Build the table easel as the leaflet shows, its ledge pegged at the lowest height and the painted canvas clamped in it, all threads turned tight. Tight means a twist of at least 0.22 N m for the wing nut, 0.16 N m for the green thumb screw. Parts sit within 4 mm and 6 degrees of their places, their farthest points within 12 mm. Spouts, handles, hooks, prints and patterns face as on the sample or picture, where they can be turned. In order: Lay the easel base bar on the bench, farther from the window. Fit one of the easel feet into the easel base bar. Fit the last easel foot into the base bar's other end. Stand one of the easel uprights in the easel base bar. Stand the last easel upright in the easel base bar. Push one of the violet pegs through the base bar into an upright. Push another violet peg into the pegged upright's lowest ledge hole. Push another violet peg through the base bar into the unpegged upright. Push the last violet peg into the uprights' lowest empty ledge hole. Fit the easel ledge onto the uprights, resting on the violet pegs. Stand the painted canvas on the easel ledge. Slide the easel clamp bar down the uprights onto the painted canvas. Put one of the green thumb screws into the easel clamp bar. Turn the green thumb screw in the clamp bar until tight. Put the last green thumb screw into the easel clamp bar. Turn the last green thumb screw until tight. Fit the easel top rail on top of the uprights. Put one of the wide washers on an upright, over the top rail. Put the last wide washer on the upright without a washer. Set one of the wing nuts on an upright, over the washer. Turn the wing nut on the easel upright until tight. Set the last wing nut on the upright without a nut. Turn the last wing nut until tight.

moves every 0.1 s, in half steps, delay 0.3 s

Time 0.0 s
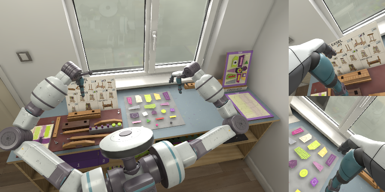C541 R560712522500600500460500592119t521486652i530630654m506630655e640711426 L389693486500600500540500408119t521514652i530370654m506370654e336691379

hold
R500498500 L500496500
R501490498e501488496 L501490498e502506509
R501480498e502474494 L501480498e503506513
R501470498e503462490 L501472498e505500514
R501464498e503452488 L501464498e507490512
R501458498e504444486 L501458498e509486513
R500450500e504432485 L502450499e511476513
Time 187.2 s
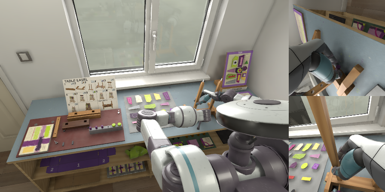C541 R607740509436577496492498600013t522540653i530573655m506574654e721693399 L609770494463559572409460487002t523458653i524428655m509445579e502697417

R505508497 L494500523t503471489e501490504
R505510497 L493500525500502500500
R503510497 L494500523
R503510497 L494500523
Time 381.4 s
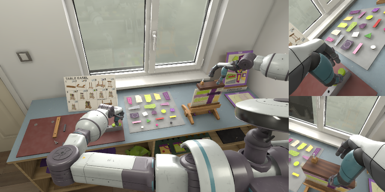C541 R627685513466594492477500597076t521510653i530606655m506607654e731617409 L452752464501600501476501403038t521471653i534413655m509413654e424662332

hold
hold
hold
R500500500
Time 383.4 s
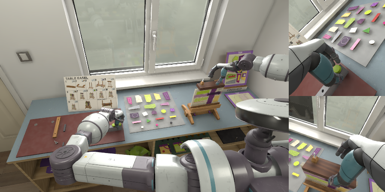C541 R627686513466594493477499597076t521510653i530606655m506607654e730617409 L452760464500600500476500403038t521471653i534413655m509413654e424665334

Lt500496500i500506500m500505500
Lt500496500i500506500m500505500
Lt500496500i500506500m500505500
Lt500501500i500501500m500505500
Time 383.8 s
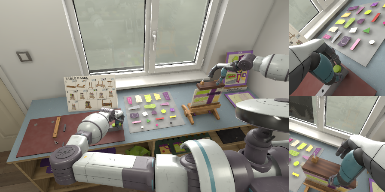C541 R627686513466594493477499597076t521510653i530606655m506607654e730617409 L452760464500600500476500403027t522466653i534419655m509418654e424665334

Lt500498499i499503499m500501500
Lt500493498i499504498m500501499
Lt501487497i499507498m500503498
Lt501489498i499506498
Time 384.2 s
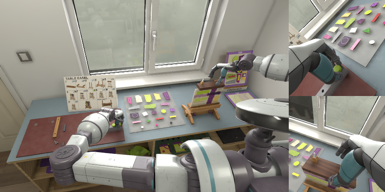C541 R627686513466594493477499597076t521510653i530606655m506607654e730617409 L452760464500600500476500403021t522464654i534423655m509423655e424665334

R500500500 Lt501491498
Li499507498
hold
hold
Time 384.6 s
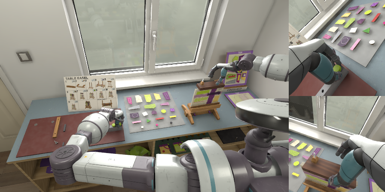C541 R627686513466594493477499597076t521510653i530606655m506607654e730617409 L452760464500600500476500403019t522462653i534423655m509423654e424665334

L500486500
L500470500
L498456499t501491498m499504498
L501450498
L502454501
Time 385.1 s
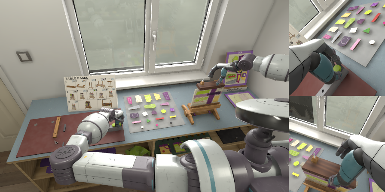C541 R627686513466594493477499597076t521510653i530606655m506607654e730617409 L452760464500600500476500403019t522462653i534423655m509423654e424665334

L500466500t501490497
L500482500
hold
Lt501489497
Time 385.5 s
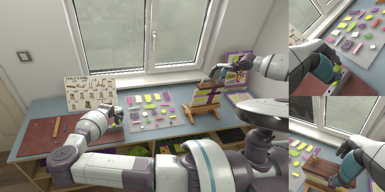C541 R627686513466594493477499597076t521510653i530606655m506607654e730617409 L452750464500600501476500403019t522463653i534424655m509423654e423662331

Lm500504499
Li498507498
hold
Lm500505498
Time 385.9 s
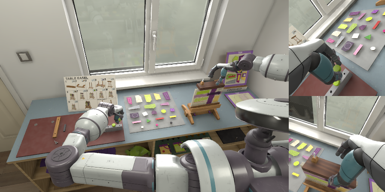C541 R627686513466594493477499597076t521510653i530606655m506607654e730617409 L452748464500600500476500403019t522462653i534424655m509423654e423661331

Lt501488497i499508498
hold
hold
R496512499 L520494503504500501500
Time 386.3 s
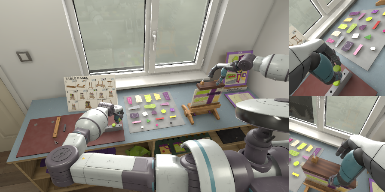C541 R627686513466594493477499597076t521510653i530606655m506607654e730617409 L452748464500600500476500403019t521462653i533424655m509423654e423661331

R492526498498500499500 L544488507508500502500e499494502
R490538497 L571480515513500506500e500496506
R490540497 L588474519517500507500e501502511
R488538497 L603472517519500507500
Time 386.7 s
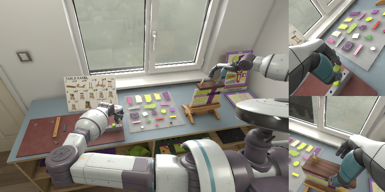C541 R627686513466594493477499597076t521510653i530606655m506607654e730617410 L453747464500600501476501403019t521462653i534424655m509423654e423661331

R491532495t500502500i500498500m500498500 L607472516521500508500
R492514498t500506500i500495500m500495500 L610470513521500508500
L610470509521500508500
R500500500i500495500m500495500 L608470506523500508500
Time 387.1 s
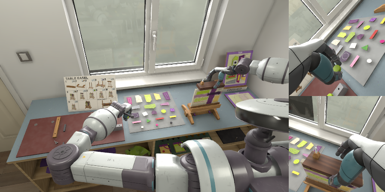C541 R624695512467594492477500597076t521510653i530606655m506607654e729620412 L473742468495599514476512404019t521462653i534424655m509423654e424663334

Rt500499500i500495500m500495500 L611472505523502508500e512530539
Ri500495500m500495500 L611472503525502509500
Ri500495500m500495500 L610472500525502509500
Ri500495500m500495500 L609476496525502509500
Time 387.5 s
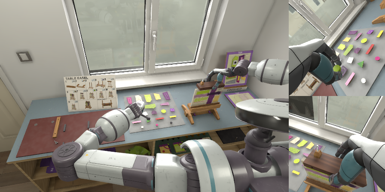C541 R624696512467594492477500597067t521515653i530601655m506602654e728620412 L493736470490596527475523406019t521462653i534424655m509423654e425667339

Ri500495500m500496500 L609474494525502509500e530554558
Ri500495500m500496500 L610472492525502509500e535556563
R500502500i500495500m500496500 L610472492525502509500e543562565
R500504500i500501500m500496500 L610474492527502509500e550568567
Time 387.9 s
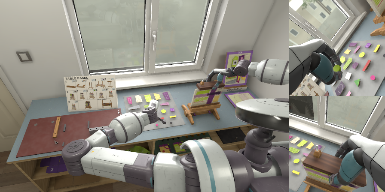C541 R624696512467594492477500597062t521513653i530595655m506595654e729620412 L515730471485589543472537412019t521462653i534424655m509423654e429676348

R500508500i500501500m500496500 L610474490527502509500e558570569
R500510500t500507500i500496500m500499500 L611476488527502509500e564572569
Rt501519498i500487498m500496499 L609474488528502510500e571572567
Rt502530496i500481496m500492498 L609474488528502510500e578570564
